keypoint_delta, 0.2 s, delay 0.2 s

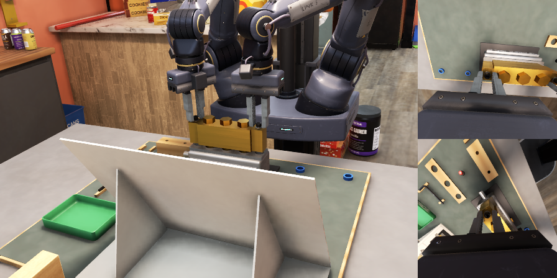R -63 374 991, 0 100 0, 83 0 56, 20. L 88 375 918, 0 100 0, -90 -1 44, 20. Base. Camera 542, -3 41 91, 100 8 0

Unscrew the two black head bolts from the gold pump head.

R500500500516500511483500489 L500500501518500489482500508 B500500500
